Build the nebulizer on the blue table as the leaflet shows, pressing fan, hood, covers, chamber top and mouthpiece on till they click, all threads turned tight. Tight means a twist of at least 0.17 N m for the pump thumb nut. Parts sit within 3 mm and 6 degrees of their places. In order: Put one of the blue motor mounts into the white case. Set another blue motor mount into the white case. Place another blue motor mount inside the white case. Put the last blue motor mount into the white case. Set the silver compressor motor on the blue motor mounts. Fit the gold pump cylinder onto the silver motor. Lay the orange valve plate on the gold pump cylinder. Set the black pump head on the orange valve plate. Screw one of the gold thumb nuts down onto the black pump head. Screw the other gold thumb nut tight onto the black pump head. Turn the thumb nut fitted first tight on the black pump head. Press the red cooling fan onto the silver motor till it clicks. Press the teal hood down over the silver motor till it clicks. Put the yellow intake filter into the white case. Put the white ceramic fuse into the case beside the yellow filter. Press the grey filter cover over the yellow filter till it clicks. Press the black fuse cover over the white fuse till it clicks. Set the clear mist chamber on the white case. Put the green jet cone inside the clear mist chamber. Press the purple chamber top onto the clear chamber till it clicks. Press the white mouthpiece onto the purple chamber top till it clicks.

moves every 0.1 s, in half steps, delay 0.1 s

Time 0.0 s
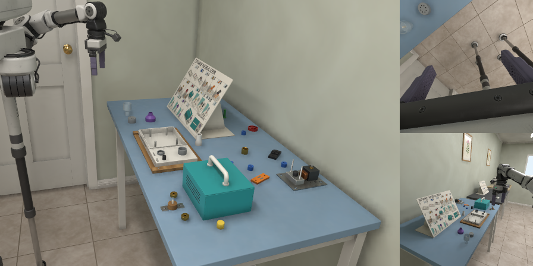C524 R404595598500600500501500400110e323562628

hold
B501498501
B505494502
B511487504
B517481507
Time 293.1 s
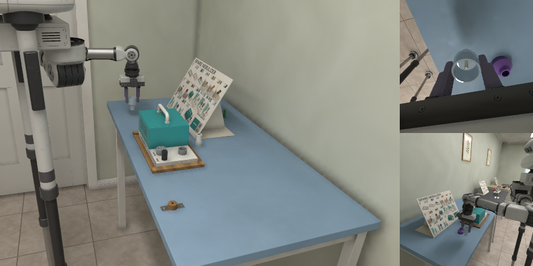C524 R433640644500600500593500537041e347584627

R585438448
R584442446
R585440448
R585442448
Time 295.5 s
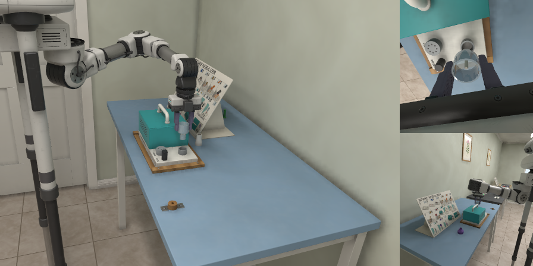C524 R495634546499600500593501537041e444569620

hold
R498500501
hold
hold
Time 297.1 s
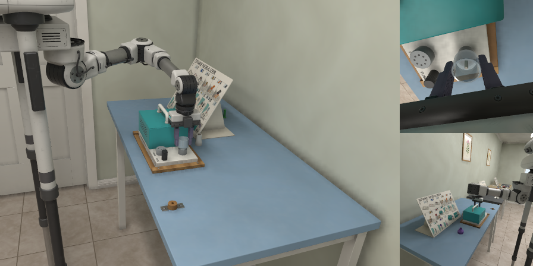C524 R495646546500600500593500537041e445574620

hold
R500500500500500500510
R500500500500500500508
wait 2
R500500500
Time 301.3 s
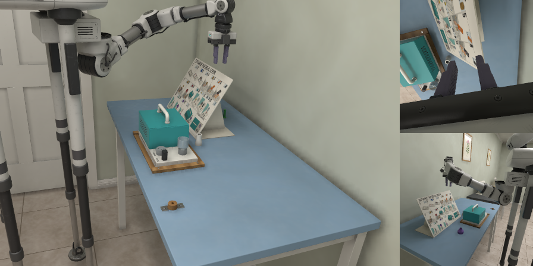C524 R530583627500600500593500537032e454549669

B548540500
B545537500
B540533500
B535528500
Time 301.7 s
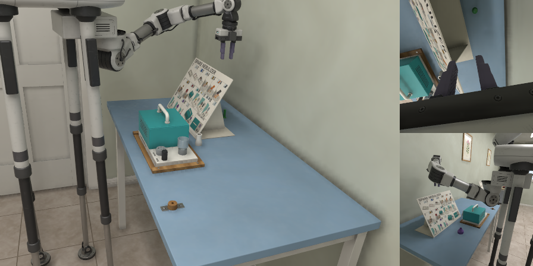C524 R538583651500600500593500537032e462549692

B528523500
B521518500
B514511500
B506505500
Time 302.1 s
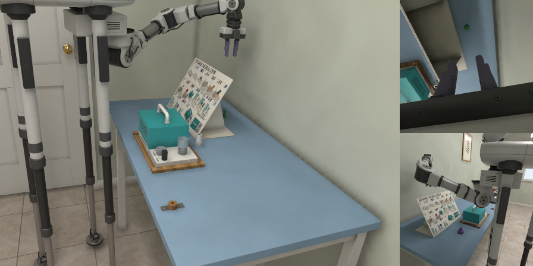C524 R543583665500600500593500537032e466550704

hold
hold
hold
hold
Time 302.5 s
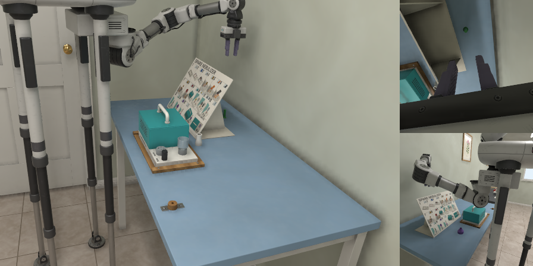C524 R543582665500600500593499537032e466549704

R501530502
R500560500
R498590501
R500606500
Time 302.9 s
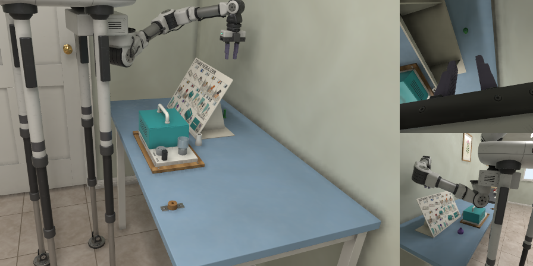C524 R543591666500600500593499537032e466555707

R500614500
R500614500
R499614503
R499614503
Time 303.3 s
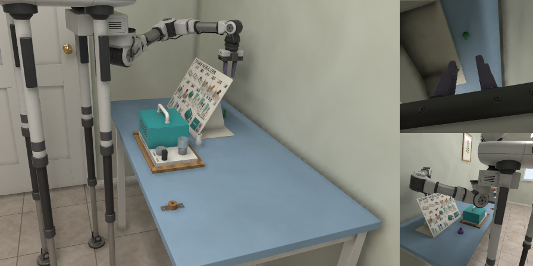C524 R543615666500600500593500537032e465566710

R500614500
R500606500500500500500
R499566498
hold
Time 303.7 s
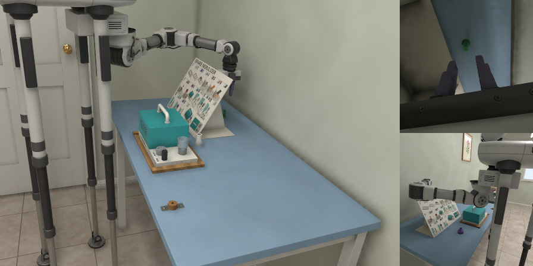C524 R543638666500600500593500537032e466576712

R500500500
hold
hold
Re499472498
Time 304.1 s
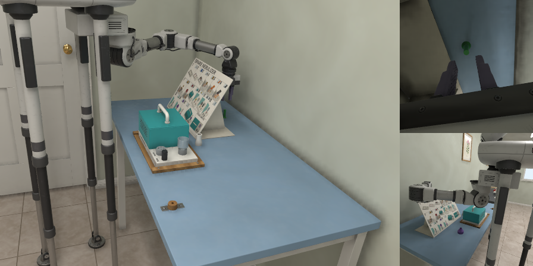C524 R543639666500600500593500537032e466576712

Re501434490
Re504416482
Re505418476
Re504424475
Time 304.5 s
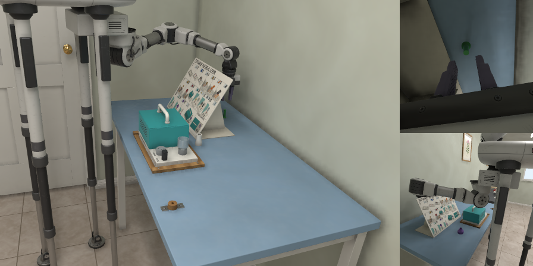C524 R543639666500600500593500537032e466561708

R500498500e505428472
Re507430467
Re508432461
Re507438459
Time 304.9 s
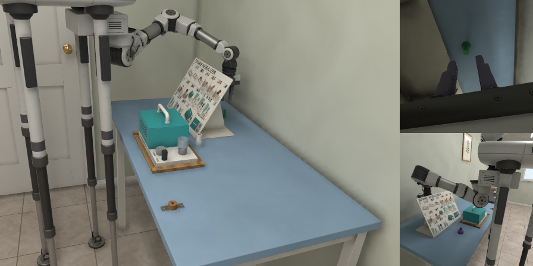C524 R543639666500600500593500537032e468546702

R501498502e505460472
Re502482487
hold
hold
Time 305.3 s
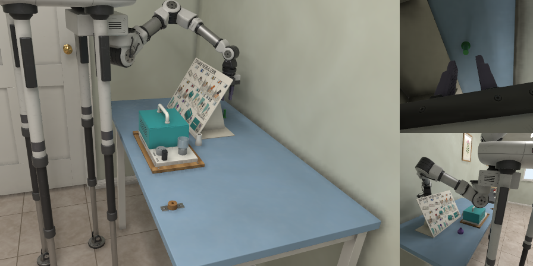C524 R543638666500600500593500537032e468541698

hold
R499526498e505534518
R498550497e508560530
R499542498e505548522
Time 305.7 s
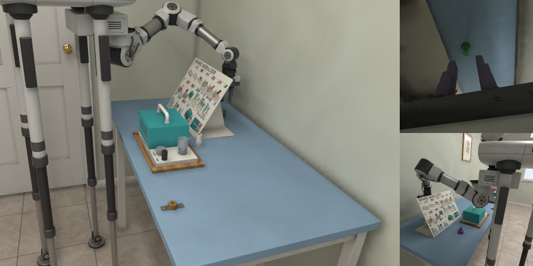C524 R543643665500600500593500537032e469547701

hold
hold
hold
hold
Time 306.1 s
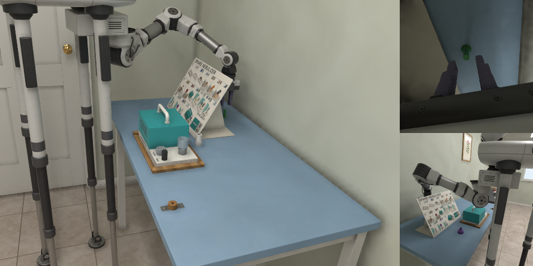C524 R543645665500600500593500537032e469549702

hold
R499520498e503524510
R499540498e504548519
R499544498
